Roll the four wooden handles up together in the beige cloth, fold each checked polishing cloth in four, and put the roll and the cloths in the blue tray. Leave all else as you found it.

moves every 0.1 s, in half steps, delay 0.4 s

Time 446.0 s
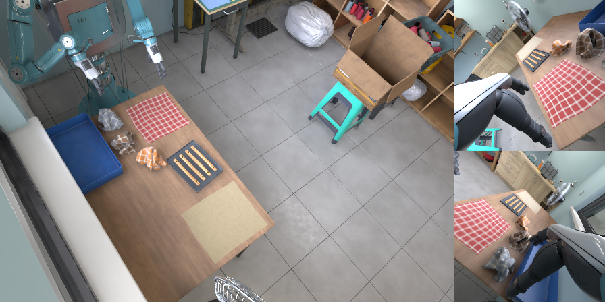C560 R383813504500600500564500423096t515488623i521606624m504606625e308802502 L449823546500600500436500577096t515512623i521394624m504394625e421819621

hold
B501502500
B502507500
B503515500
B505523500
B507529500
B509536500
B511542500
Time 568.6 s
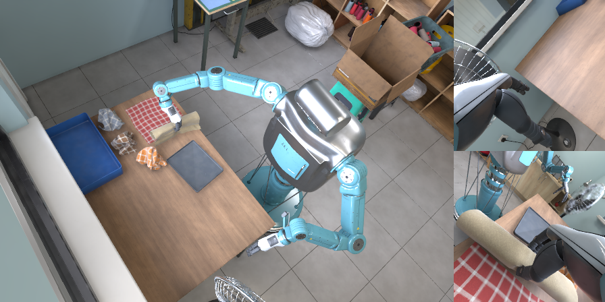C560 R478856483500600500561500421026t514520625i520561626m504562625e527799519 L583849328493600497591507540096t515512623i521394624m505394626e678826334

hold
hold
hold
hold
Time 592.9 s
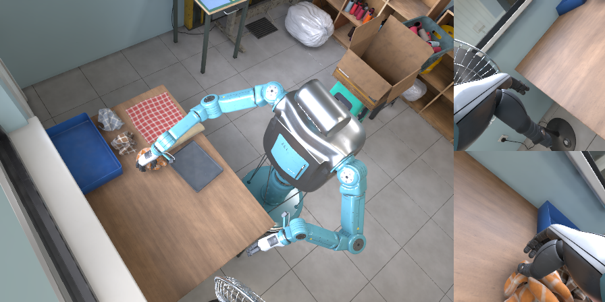C560 R450864423500600500406500465022t515528624i521566625m504564625e523811485 L583849328493600497591507540096t515512623i521394624m505394626e678826334

Ri500495500m500495500
Rt499504500i500495500m500494500
Rt499504500i500495500m500494500
Rt500504500i500495500m500494500
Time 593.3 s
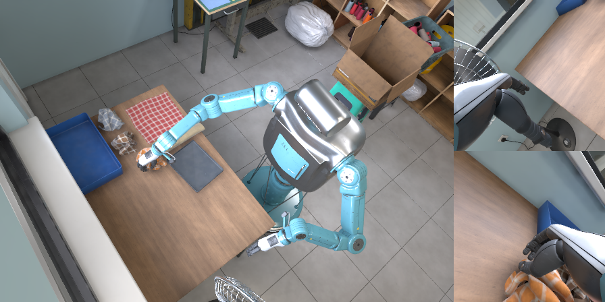C560 R450865423500600500406500465012t516532624i521561625m504558626e523811485 L583849328493600497591507540096t515512623i521394624m505394626e678826334

Rt500504500i500495500m500494500
Rt500504500i500495499
Rt500505500i500494499
Rt500506500
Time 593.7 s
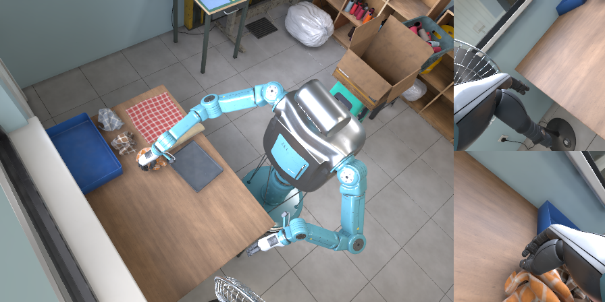C560 R450864423500600500406500465001t515537624i521555626m504551626e523811485 L583849328493600497591507540096t515512623i521394624m505394626e678826334

Rt500507499
Rt500508499
Rt500510497i499494498m501496497
Rt501519492i498488495m501493495
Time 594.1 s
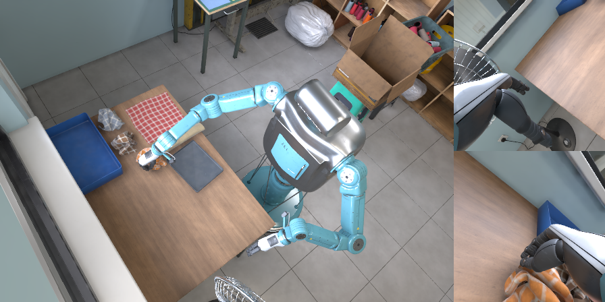C560 R450864423500600500406500465000t515539625i522550626m504548627e523811485 L583849328493600497591507540096t515512623i521394624m505394626e678826334

Rt502528487i497482492m501489494
Rt503529486i497481491m501489494
hold
hold
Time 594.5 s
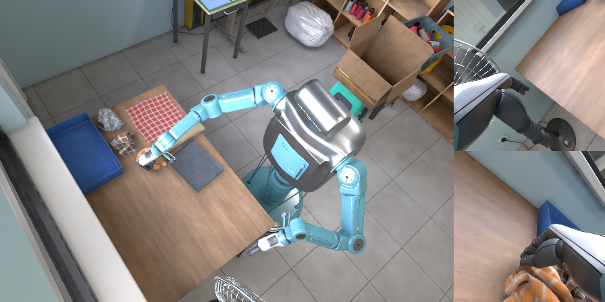C560 R450864423500600500406500465000t516541626i522549625m504549626e523811485 L583849328493600497591507540096t515512623i521394624m505394626e678826334

hold
hold
R500488500499500502500
R499476502497498505500
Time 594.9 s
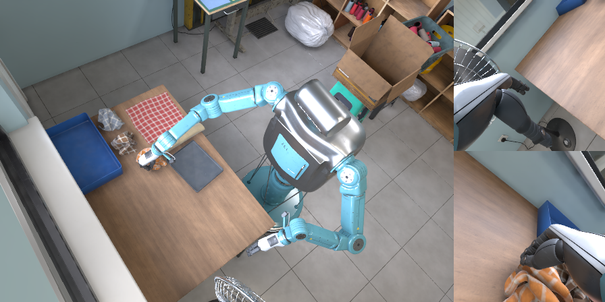C560 R450864423500600500406500465000t517541625i521548625m507548626e523811485 L583849328493600497591507540096t515512623i521394624m505394626e678826334

R501468503497498505500
R502466504497500505500
R501460506499500506500e495484523
R501458506499500506500
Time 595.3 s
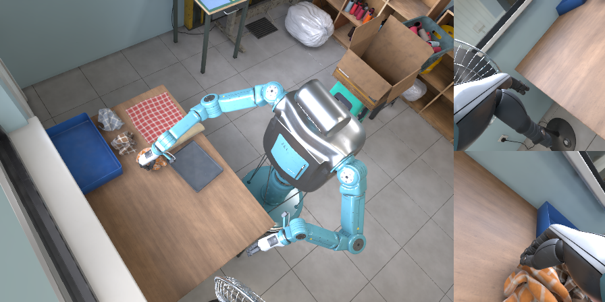C560 R450861424498600499406498465000t517541625i521548625m507548626e522810487 L583849328493600497591507540096t515512623i521394624m505394626e678826334

R501452506496498510500
R503452507495498511500
R505450510494498513500
R505448510494498513500
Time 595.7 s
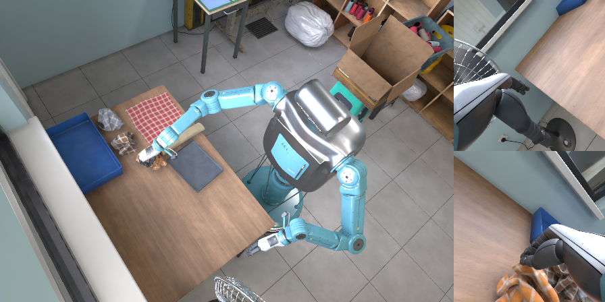C560 R450853424494600497407493465000t517541625i521548625m507548626e522808491 L583849328493600497591508540096t515512623i521394624m505394626e678826334

R505448510494496513500
R505450510494496513500
R507454511494498513500
R505456510495498511500
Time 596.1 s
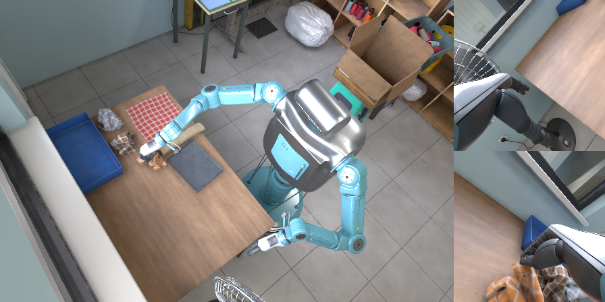C560 R451843426484599493408483464000t517541625i521548625m507548626e522806498 L583849328493600497591507540096t515512623i521394624m505394626e678826334

R505460510495498511500
R505466510496498510500
R504470509497498508500
R502474508496498507500
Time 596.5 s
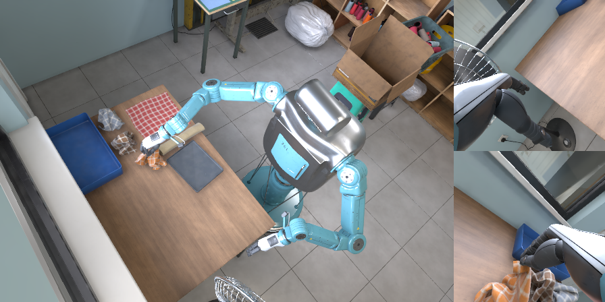C560 R452832428475596489411473463000t517541625i521548625m507548626e523804505 L583849328493600497591507540096t515512623i521394624m505394626e678826334

R501484506
hold
hold
hold
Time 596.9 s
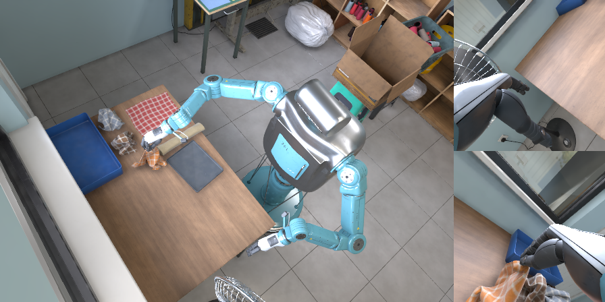C560 R452825430469594486414466462000t517541625i521548625m507548626e523802509 L583849328493600497591507540096t515512623i521394624m505394626e678826334

hold
hold
R500500500502500501500
hold
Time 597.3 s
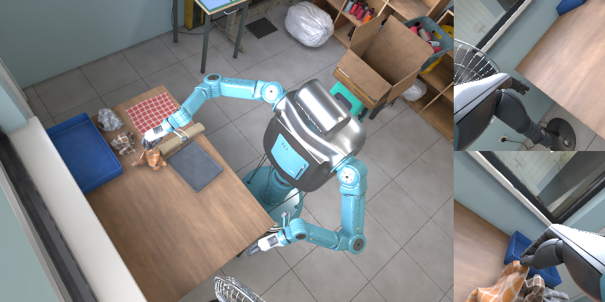C560 R452825430469594486414466462000t517541625i521548625m507548626e524802510 L583849328493600497591507540096t515512623i521394624m505394626e678826334

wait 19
R501482503498498503500 L502500501t500493502i500502501m499502500
R501464506495498509500e499482516 L502500501499500502500t500487501i500507501m499508499
R503456507495498511500 L503498502t500484501i500511501m500512500
R504456505496496510500 L503498502498500503500t500488500i500513500m500512500
R503454507495496509500 L503498502t500495500i500511500m500512500
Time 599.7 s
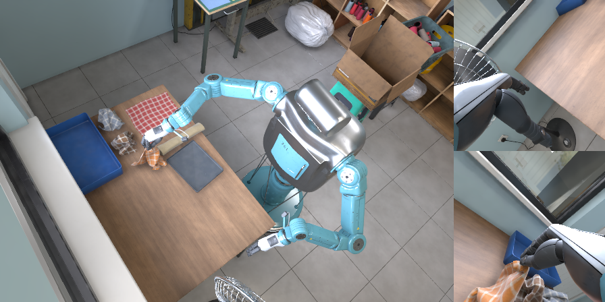C560 R452824430468594486414465462000t517540625i521548625m507548626e524801510 L583849328493600497591507540096t515512623i521394624m505394626e678826334

R505454508494496510500 L503498502501500503500t500495500i500504500m500510500
R505452508495496511500 L503496502501500503500t500491500i500503500m500502500
R506450506495496511500 L502496504498500503500t500498500m500501500
R506448506494496513500 L502496504498500503500t500498500i500502500m500502500
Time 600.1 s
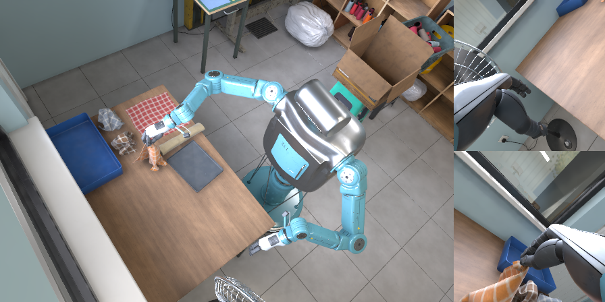C560 R453815432462591482418458461000t517540625i521548625m507548626e524798514 L584849329491600496591510540072t515495624i521409625m504407625e679826334

R507446507494496513500 L505496503498500503500t501490499i500508500m500507499
R510444506493494515500 L507494504498502503500t500499500i500501500m500501500
R513440506492492514500 L506492506499502506500t500503500i500501500m500500501
R518434502491492515500 L505492508497504508500m500499500
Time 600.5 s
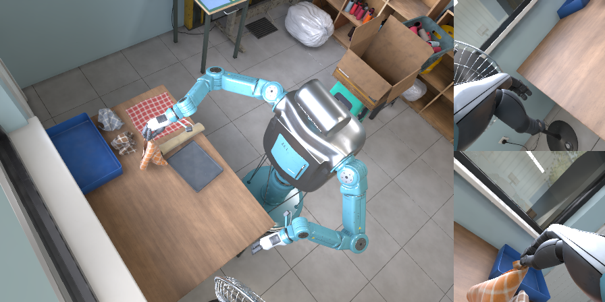C560 R454804433455586477423450461000t517540625i521548625m507548626e525795518 L584848329489599495591512540062t515490624i521413625m504413625e681826335

R525428494489490517500 L504490509496504510500
R533430488489488517500 L503488511496504510500
R539436482489488517500 L503488514496504510500
R543454477491490515500 L500488514495506511500
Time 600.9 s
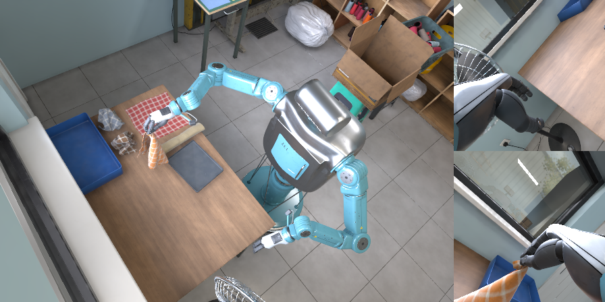C560 R456791434448580471430440461000t517540625i521548625m507548626e526791522 L585846330485599494591516539058t515488624i521416626m504415626e684825335

R545472476493490512500e503496507 L500488514495506511500
R549486469493490507500e500498500 L502488513495506511500
R554490465495490504500 L503488514497506512500
R560492460499490502500 L502490513497506512500
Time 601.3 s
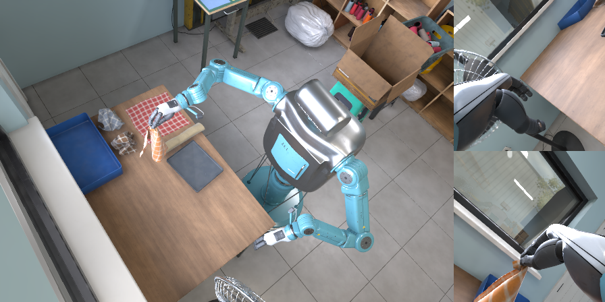C560 R463776430441570460442428460000t517540625i521548625m507548626e527790523 L586844333478597492591524535059t515490624i521416626m504416625e688825336

R565492456499492502500 L500488514495504511500
R567494452498492503500 L500488514496504510500
R567496449498490503500 L500490514498506511500
R568496448499490502500 L500490514498506511500
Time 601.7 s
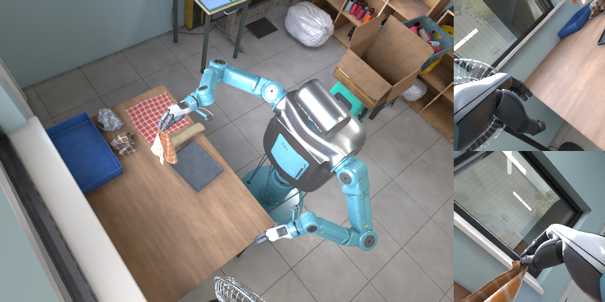C560 R474773423440565453449424460000t517540625i521548625m507548626e526790522 L586841336469595490590533530059t515490624i521416626m504416625e692825338

R566496447499492502500 L500490512497506512500
R563498447499492502500 L500492512495504511500
R559498450499492502500e486512439 L500492514496504510500
R553500453499492502500e489508442 L499490513498504511500
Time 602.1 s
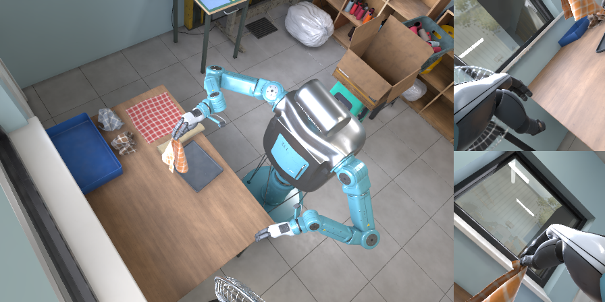C560 R489772413442563448453423457000t517540625i521548625m507548626e522795512 L585839339461591489588540526059t515490624i521416626m504416625e695825340

R549500455497494501500e491508443 L500492512498506511500
R545500457497494501500 L500492512496506510500
R541500460500494500500 L500494512497506508500
R538500462 L498494511499504509500
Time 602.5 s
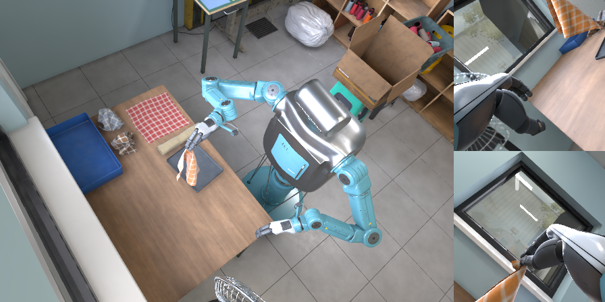C560 R502771402445562445457422455000t517540625i521548625m507548626e519798498 L585836342454588488585548522059t515490624i521416626m504416625e698826342

R538502462500496500500 L499494509498504511500
R535502463 L499494509498504511500
R533502466500496500500 L499494509499504509500
R532502468500496500500 L499494509499504509500
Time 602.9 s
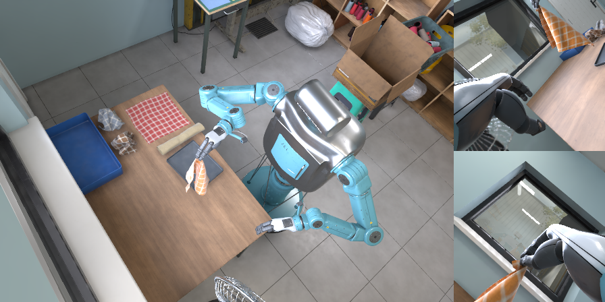C560 R511771392447562442459421454000t517540625i521548625m507548626e518800486 L585835344447584489582554517059t515490624i521416626m504416625e700826344

R529504469 L499496509497504508500
R529504469500498500500 L499496509499504506500
R525502471500496500500e506496468 L499496509499504506500
R516502482
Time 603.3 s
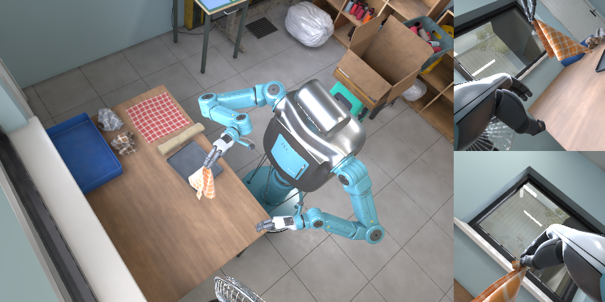C560 R520772384448561440460421453000t517540625i521548625m507548626e519801475 L584833346440579490578561514059t515490624i521416626m504416625e702826346

hold
hold
hold
hold
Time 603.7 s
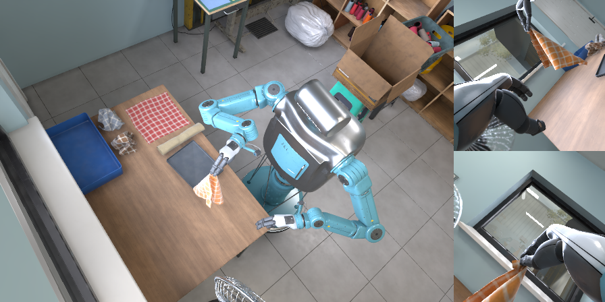C560 R525772378449561440461421452000t517540625i521548625m507548626e520801469 L584832348437577490576564512059t515490624i521416626m504416625e703827348

hold
hold
hold
hold
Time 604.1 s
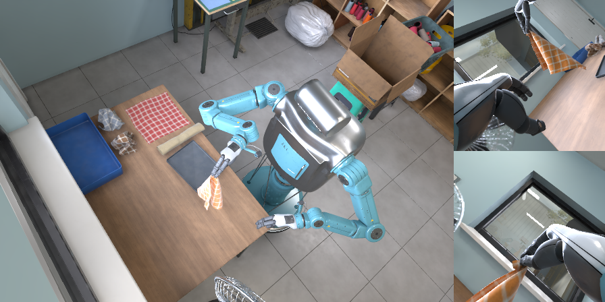C560 R525772378450561439461421453000t517540625i521548625m507548626e520801469 L584832348437577490576564511059t515490624i521416626m504416625e703827348

hold
hold
hold
hold
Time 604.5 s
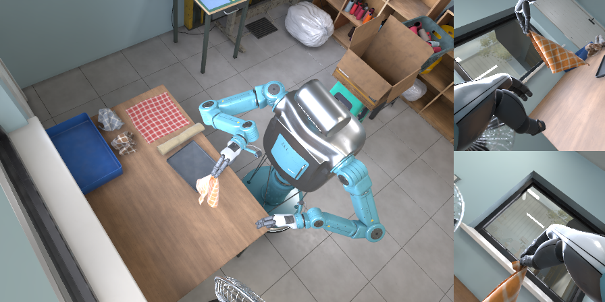C560 R525772378450561439461421453000t517540625i521548625m507548626e520801469 L584832348437577490576564511059t515490624i521416626m504416625e703827348

hold
hold
hold
hold
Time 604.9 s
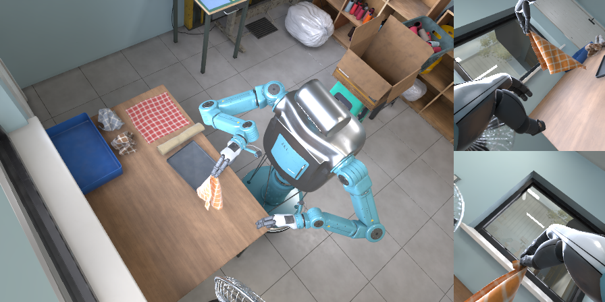C560 R525772378450561439461421453000t517540625i521548625m507548626e520801469 L584832348437577490576564511059t515490624i521416626m504416625e703827348

hold
hold
hold
hold
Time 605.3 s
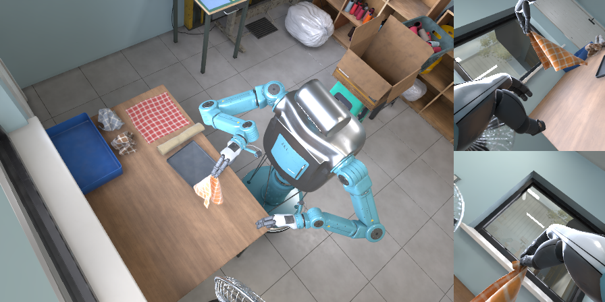C560 R525772378450561439461421453000t517540625i521548625m507548626e520801469 L584832348437577490576564511059t515490624i521416626m504416625e703827348

hold
hold
hold
hold
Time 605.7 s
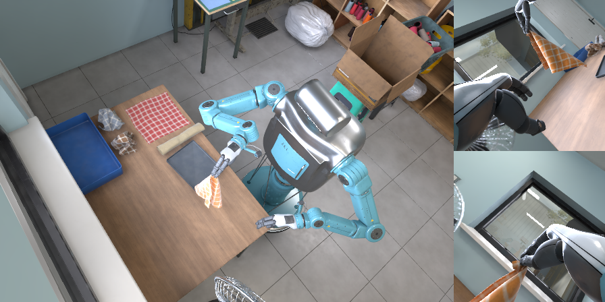C560 R525772378450561439461421453000t517540625i521548625m507548626e520801469 L584832348437577490576564511059t515490624i521416626m504416625e703827348

hold
hold
hold
hold
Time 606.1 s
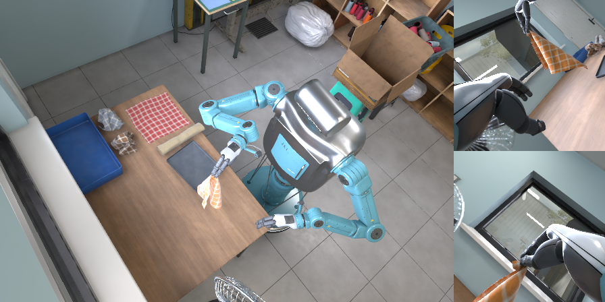C560 R525772378450561439461421453000t517540625i521548625m507548626e520801469 L584832348437577490576564511059t515490624i521416626m504416625e703827348

hold
hold
hold
hold
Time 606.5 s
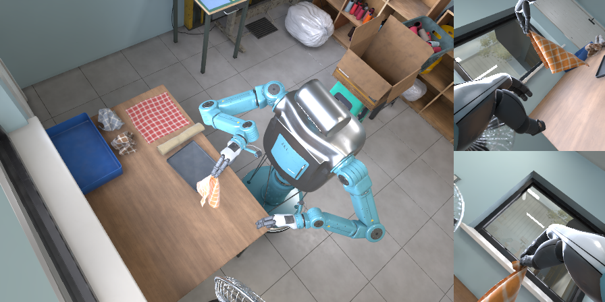C560 R525772378450561439461421453000t517540625i521548625m507548626e520801469 L584832348437577490576564511059t515490624i521416626m504416625e703827348

hold
hold
hold
hold
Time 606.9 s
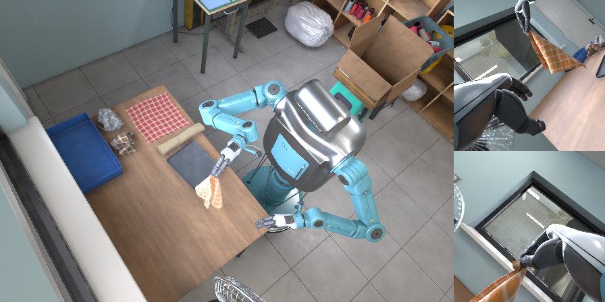C560 R525772378450561439461421453000t517540625i521548625m507548626e520801469 L584832348437577490576564511059t515490624i521416626m504416625e703827348

hold
hold
hold
hold
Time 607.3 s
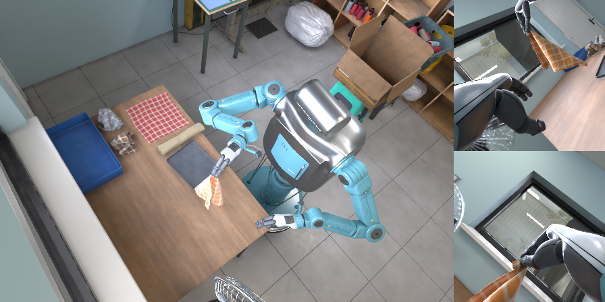C560 R525772378450561439461421453000t517540625i521548625m507548626e520801469 L584832348437577490576564511059t515490624i521416626m504416625e703827348

hold
hold
hold
hold
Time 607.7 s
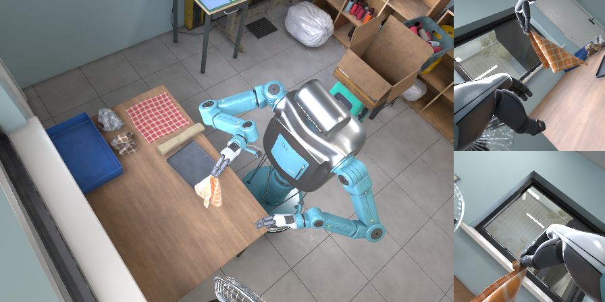C560 R525772378450561439461421453000t517540625i521548625m507548626e520801469 L584832348437577490576564511059t515490624i521416626m504416625e703827348

hold
hold
hold
hold
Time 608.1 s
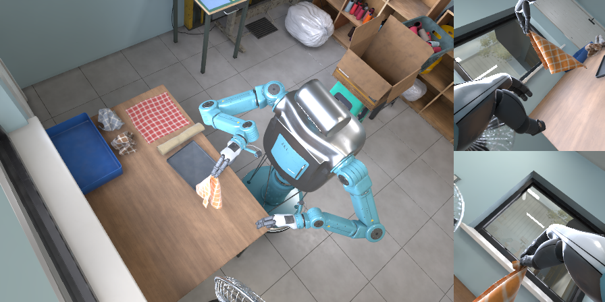C560 R525772378450561439461421453000t517540625i521548625m507548626e520801469 L584832348437577490576564511059t515490624i521416626m504416625e703827348

hold
hold
hold
hold
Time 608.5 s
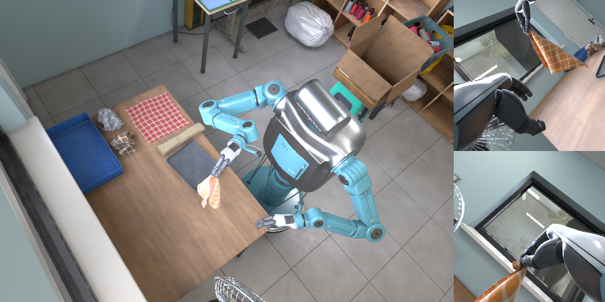C560 R525772378450561439461421453000t517540625i521548625m507548626e520801469 L584832348437577490576564511059t515490624i521416626m504416625e703827348

hold
hold
hold
hold
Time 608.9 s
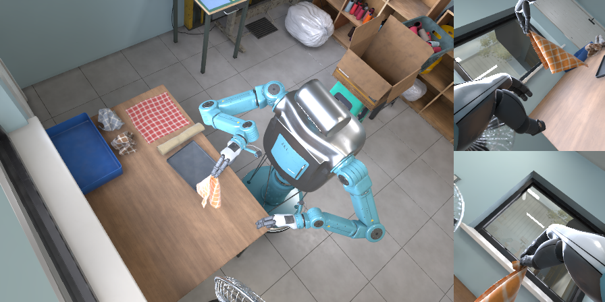C560 R525772378450561439461421453000t517540625i521548625m507548626e520801469 L584832348437577490576564511059t515490624i521416626m504416625e703827348

hold
hold
hold
hold
